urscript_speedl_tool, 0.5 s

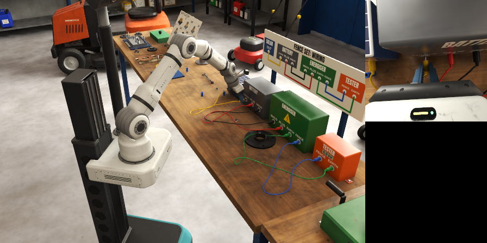R 288 899 1666, 38 91 15, 37 0 -93, 13. Base. Camera 1801, -2 53 85, 100 5 0

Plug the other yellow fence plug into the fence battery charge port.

speedl(in_tool([0.022, 0.000, 0.010, 0.00, 0.00, 0.00]), a=5)
rq_move(254)
set_base([0.000, 0.000, 0.000])
